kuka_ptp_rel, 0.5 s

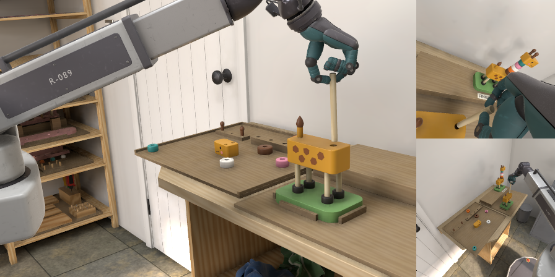R joints 25 110 137 6 -73 -10, 688 -256 271, 0 0 -100, 97 -26 0, 0, tips 18 36 104, 19 58 104, 7 33 77, -8 30 71, -17 31 63. Torso joints 623. Base. Camera 102 -1016 447, 37 89 -27, 91 -40 -6

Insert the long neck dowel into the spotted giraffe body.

PTP_REL {A1 -0.05, A2 -1.01, A3 -4.9, A4 0.00, A5 1.01, A6 -0.06}
